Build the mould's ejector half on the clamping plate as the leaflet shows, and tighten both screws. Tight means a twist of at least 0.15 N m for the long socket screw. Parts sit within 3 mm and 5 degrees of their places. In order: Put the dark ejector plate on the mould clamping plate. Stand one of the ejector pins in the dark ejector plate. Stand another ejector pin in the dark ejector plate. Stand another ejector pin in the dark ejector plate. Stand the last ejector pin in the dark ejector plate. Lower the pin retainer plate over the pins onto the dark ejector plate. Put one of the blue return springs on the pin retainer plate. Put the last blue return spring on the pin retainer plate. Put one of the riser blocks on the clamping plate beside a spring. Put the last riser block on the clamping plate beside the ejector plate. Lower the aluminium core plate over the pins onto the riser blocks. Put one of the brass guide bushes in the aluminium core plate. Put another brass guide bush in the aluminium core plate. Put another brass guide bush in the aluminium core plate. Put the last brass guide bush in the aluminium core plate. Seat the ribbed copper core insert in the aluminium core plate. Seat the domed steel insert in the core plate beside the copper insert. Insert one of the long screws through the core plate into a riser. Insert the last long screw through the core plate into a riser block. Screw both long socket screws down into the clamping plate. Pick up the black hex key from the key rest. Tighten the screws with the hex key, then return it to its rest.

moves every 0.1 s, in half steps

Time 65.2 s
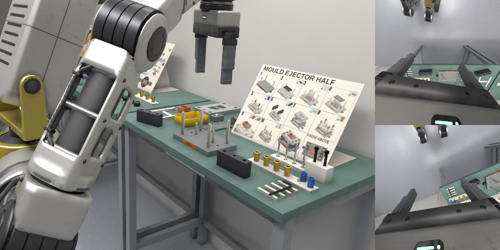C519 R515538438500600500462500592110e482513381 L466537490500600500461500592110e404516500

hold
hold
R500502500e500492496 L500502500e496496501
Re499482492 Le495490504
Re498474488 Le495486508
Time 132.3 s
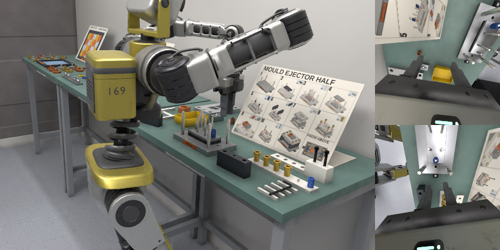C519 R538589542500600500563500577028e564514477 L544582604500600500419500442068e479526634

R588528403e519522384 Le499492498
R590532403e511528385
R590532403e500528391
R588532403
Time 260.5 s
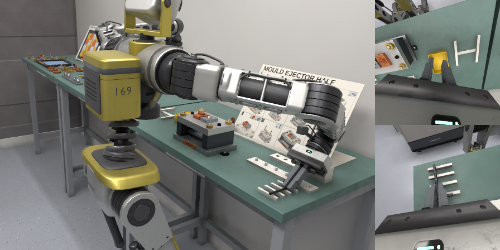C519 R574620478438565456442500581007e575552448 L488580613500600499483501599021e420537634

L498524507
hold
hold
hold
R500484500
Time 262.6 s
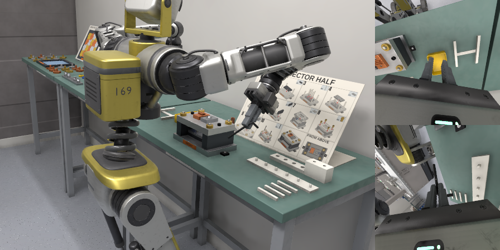C519 R547590521453572450570565528007e575523481 L488582614500600500483500599021e419538634

R461468561467550457500
R463470561467550457500
R463470561467550457500
R463470561469552456500
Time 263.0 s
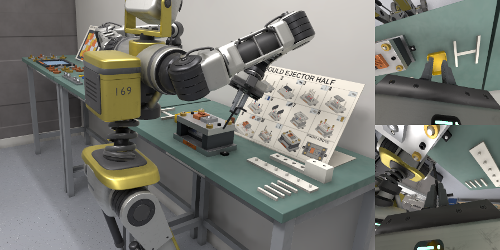C519 R539583534458574448590540484007e568515496 L488582614500600500483500599021e419538634

R463470561471552457500
R465474556475548460500e445464559
R471482547477540466500
R480500531485526476500
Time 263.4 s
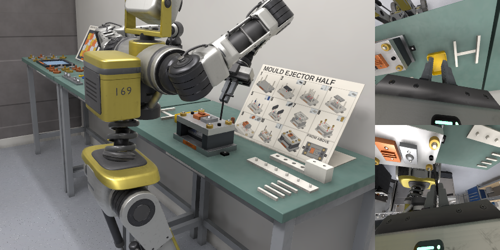C519 R532577546462576447585507448007e557508509 L488582614500600500483500599021e419538634

R491514516493514488500
R498512505499506496500
hold
hold
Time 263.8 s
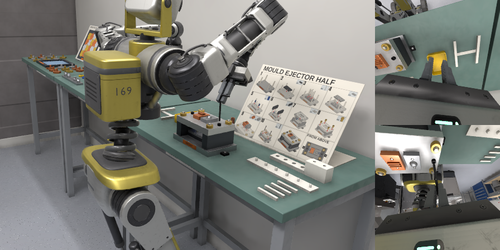C519 R531579548463576447582500442007e555508511 L488582614500600500483500599021e419538634

R500500500
hold
R502500499499500503500
R501500497497500503500
R501504497
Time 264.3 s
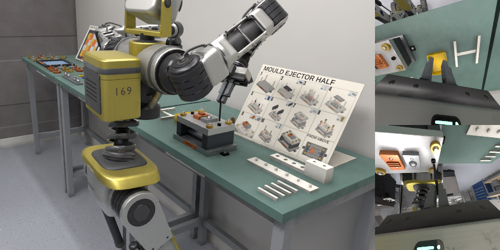C519 R531579548462575446582501442007e555509511 L488582614500600500483500599021e419538634

R500508500
R500512500
R500514500
R500512500
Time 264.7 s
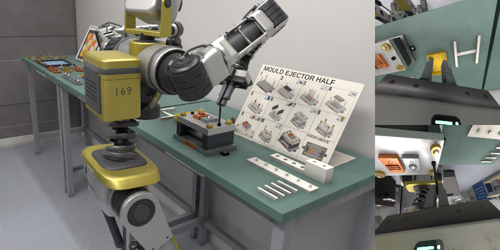C519 R531582548462575446582501442007e556510512 L488582614500600500483500599021e419538634

R500508500
R500504500
R500502500
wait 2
R500502500500520500500
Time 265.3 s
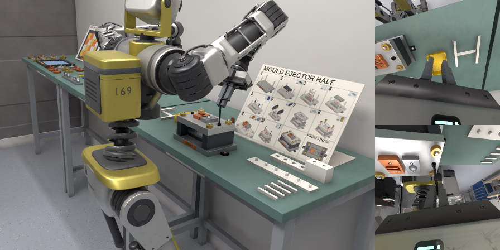C519 R531583548462575446582501442007e556511512 L488582614500600500483500599021e419538634

R500502500500538500500
R500502500500548500500e533502456
R498502501500548500500
R498502501500548500500
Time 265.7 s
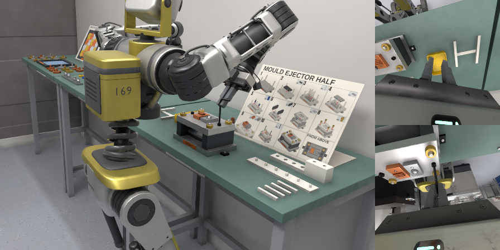C519 R531583548447575460560501420007e561511505 L488582614500600500483500599021e419538634

R500502500500548500500
R500502500500548500500e529504445
R501502502500548500500e529508440
R499502503502548499500
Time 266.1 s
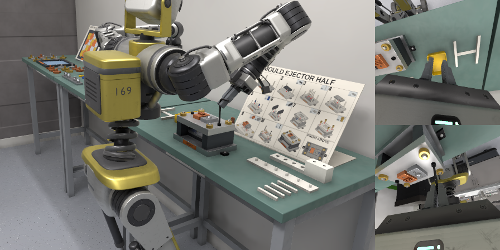C519 R531583548436574481530501404006e567511494 L488582614500600500483500599021e419538634

R501500502501546497500
R501500502501530497500
hold
hold
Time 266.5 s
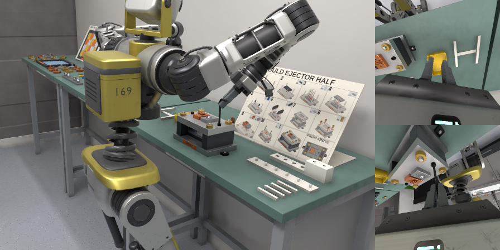C519 R530583548433574494510501400006e568510487 L488582614500600500483500599021e419538634

R501500502500488496500
R501500502502474495500
R500500500503478497500
R503500501502492499500
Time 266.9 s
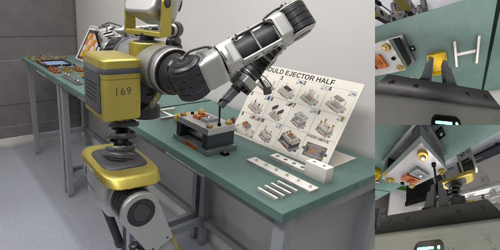C519 R530583548436575486522501403006e567510491 L488582614500600500483500599021e419538634

R503496501
R501490502
R500486500
R500486500
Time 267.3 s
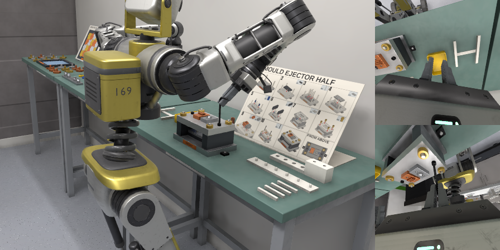C519 R530581548436575486523501403006e567510490 L488582614500600500483500599021e419538634

hold
R500498500498498501500
hold
R500500500
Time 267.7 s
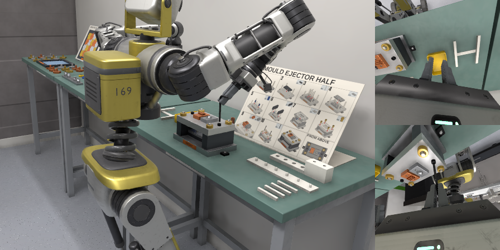C519 R530580548436575485523501403006e567509491 L488582614500600500483500599021e419538634

R500498500
R498492505500498500500
R490486514500496500500
R476484532500490500500
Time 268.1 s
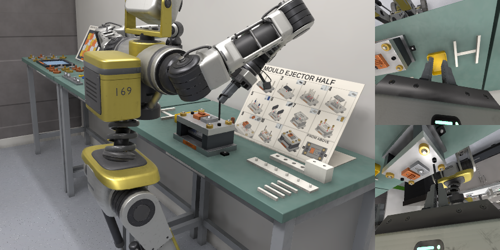C519 R530579550436575484525501403006e566509492 L488582614500600500483500599021e419538634

R460486553500484500500
R448486573499478503500
R439484582499474503500
R438484585499472503500
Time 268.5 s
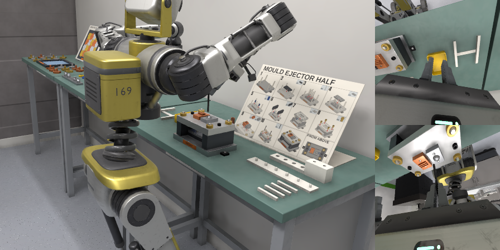C519 R519575564439574474540500408006e559512510 L488582614500600500483500599021e419538634

R441488582499474503500
R452504567501480504500
R466520547501486504500
R484530525
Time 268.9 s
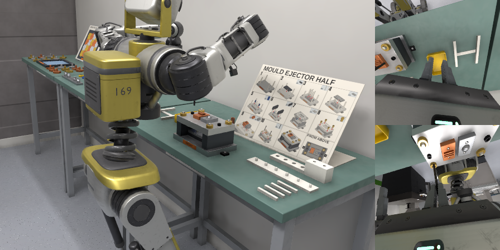C519 R509575578442573464554501416006e546521528 L488582614500600500483500599021e419538634

R493530511500498500500
R499518503e505518502
hold
hold
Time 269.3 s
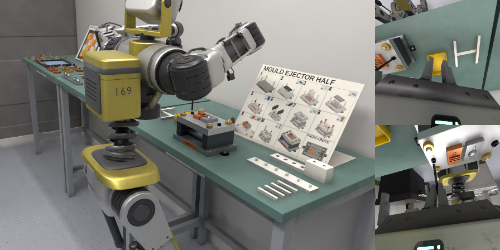C519 R508580580442573463555501416006e545525529 L488582614500600500483500599021e419538634

hold
R502500499
R504500499
R504504500
R502508499
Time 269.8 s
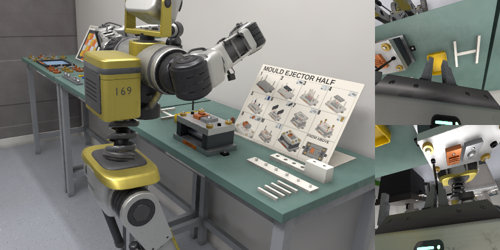C519 R509580580442573463555501416006e546525529 L488582614500600500483500599021e419538634

R500512500
R500512500
R500510500
R500510500
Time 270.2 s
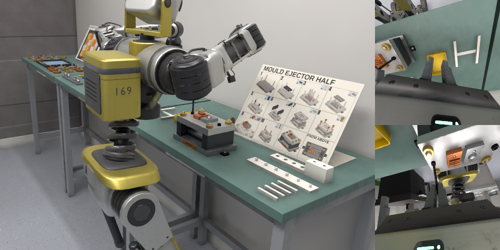C519 R509582580442573463555501416006e546526529 L488582614500600500483500599021e419538634

R500512500
hold
hold
R498504501
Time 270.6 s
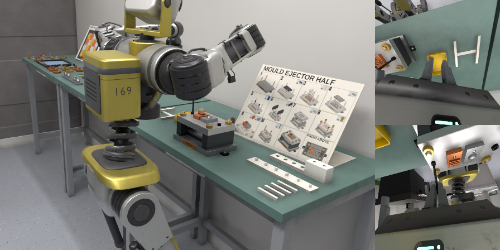C519 R509582580442572463555501416006e546527530 L488582614500600500483500599021e419538634

R498498501
R498496501
R497498499
R499502498
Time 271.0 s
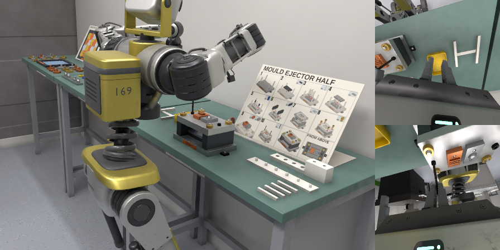C519 R508581579442573463555501416006e546526529 L488582614500600500483500599021e419538634

R500506500
R500508500
R500508500
R500506500
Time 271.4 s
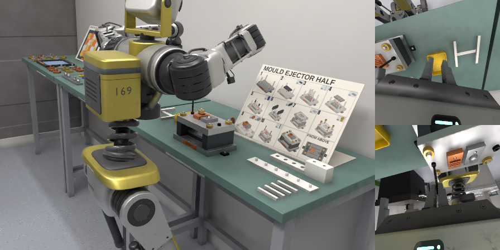C519 R508583580442573463555501416006e546527530 L488582614500600500483500599021e419538634

hold
hold
R500502500500516500500
R500502500500532500500
R500502500500540500500
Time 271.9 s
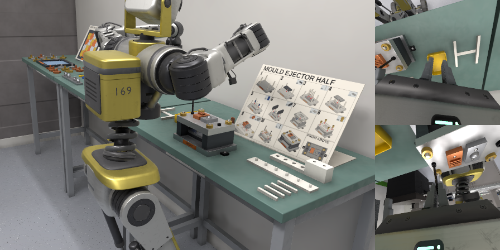C519 R508583580438573470545501411006e550525526 L488582614500600500483500599021e419538634

R500502500499540498500
R501502502499540498500
R501502502502538499500
R501502502501526497500
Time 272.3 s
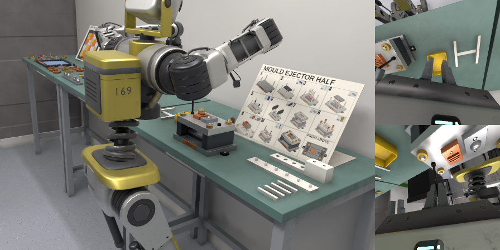C519 R508583579432572487520500402006e556522519 L488582614500600500483500599021e419538634

R501502502501512497500
hold
hold
R501502502503488497500
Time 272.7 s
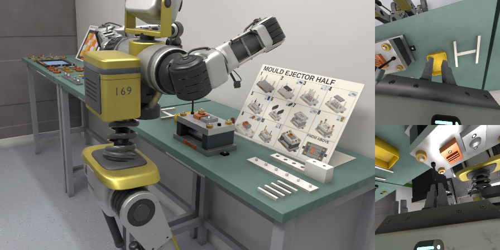C519 R508583579432572488517500401006e557521518 L488582614500600500483500599021e419538634

R501502502503474497500
R500502500502478499500e479506525
R502500499
R500496500
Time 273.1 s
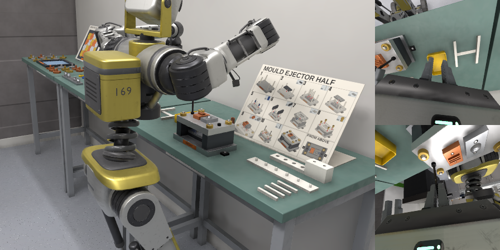C519 R508583579434572481529501404006e554522521 L488582614500600500483500599021e419538634

R500490500
R501486502499498498500
R501488502
R500492500
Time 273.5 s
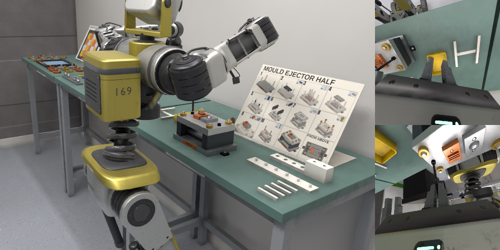C519 R508581580435573480530500404006e553521522 L488582614500600500483500599021e419538634

hold
hold
hold
R510494486
R522488468
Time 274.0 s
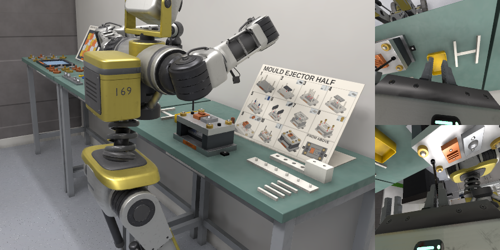C519 R509580579435573480530500404006e554520520 L488582614500600500483500599021e419538634

R542476442
R557466419501498502500
R569464404505492502500
R573472396512482504500
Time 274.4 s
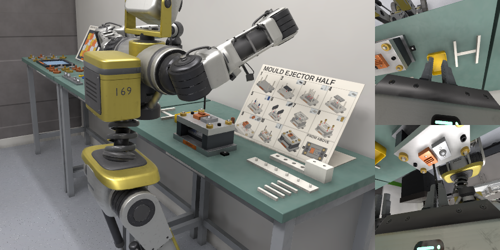C519 R520574563434573481531503405006e563514504 L488582614500600500483500599021e419538634

R568492400524466508500e543498407
R558508410534450511500
R549522424539442513500
R542528435540442515500
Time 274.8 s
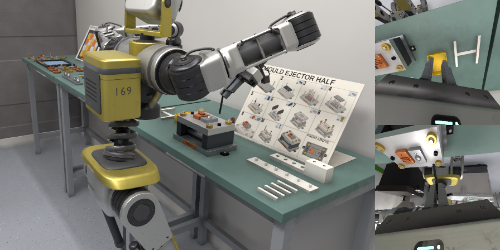C519 R533574544436573477558527423006e572517486 L488582614500600500483500599021e419538634

R535530440540442517500
R534530443540442517500
R534530443540442517500
R534532443539442518500e512534453
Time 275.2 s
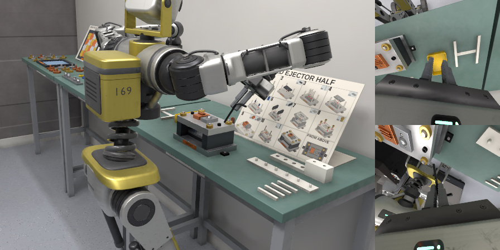C519 R541581531438573472577553465006e576526476 L488582614500600500483500599021e419538634

R534532443539442520500e509534456
R535530444539442520500e507534455
R535530444538444522500e504532454
R534530443538444522500
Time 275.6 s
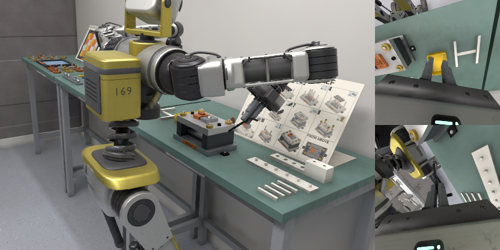C519 R548588519440573467572567516006e578534466 L488582614500600500483500599021e419538634

R536530442538442522500
R534530443536442523500
R534530443537442525500
R535530444538442527500
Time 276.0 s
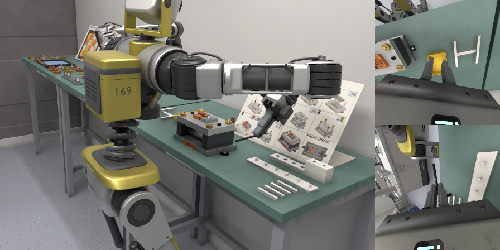C519 R556594506442572462543567561006e578541457 L488582614500600500483500599021e419538634

R535530444536444527500e494514466
R535530444536444527500e494498472 Le499494498
R534530443536444527500e493490475
R534530443536444529500e493500475
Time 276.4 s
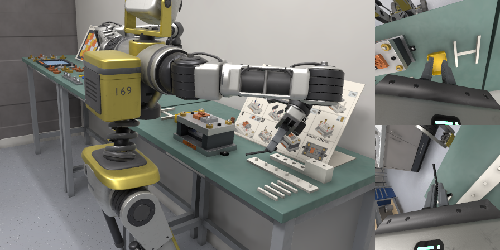C519 R563601494444571458500551586006e576542450 L488582614500600500483500599021e419537634

R535528444535442530500e493504475
R534532443533444531500e494500483
R534542447533448531500
R530550455529454528500
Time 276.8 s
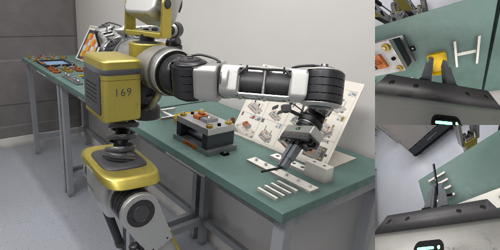C519 R570608482445570454456523587006e575543445 L488582614500600500483500599021e419538634

R519548470519468516500
R508540486509484507500
R501524497
hold
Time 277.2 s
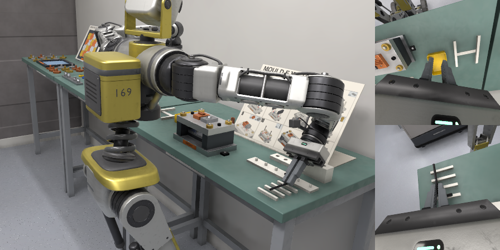C519 R573617478447569452441511580006e575547445 L488582614500600500483500599021e419538634

R500500500
hold
R500500500
R502508499497500499500
R502514499
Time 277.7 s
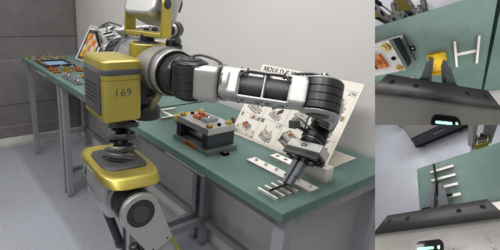C519 R573617477447570451442512580006e575547446 L488582614500600500483500599021e419538634

R502516499
R502514499
hold
hold
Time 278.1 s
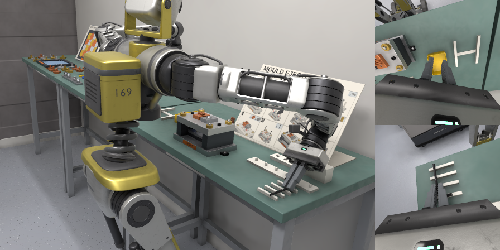C519 R573620477447569451442512580006e575548446 L488582614500600500483500599021e419538634

hold
R498500501500500500510
hold
R500500500
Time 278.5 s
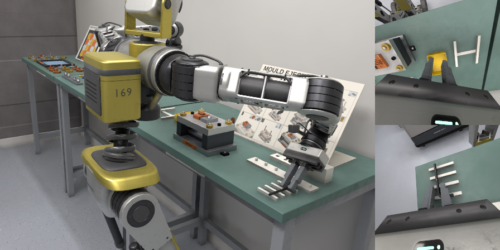C519 R573620477447569451442512580016e575548446 L488582614500600500483500599021e419538634

hold
hold
hold
R500492500
R500478500
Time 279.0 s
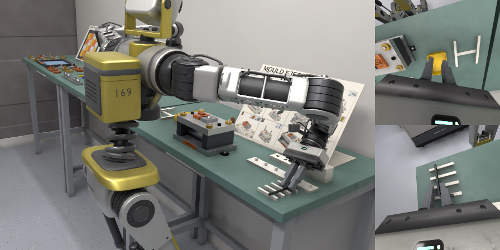C519 R573619477447569451442512580016e575548446 L488582614500600500483500599021e419538634

R504456505500500500511
R512434510
R520420518500500500519e503464509
R524414523e506450521
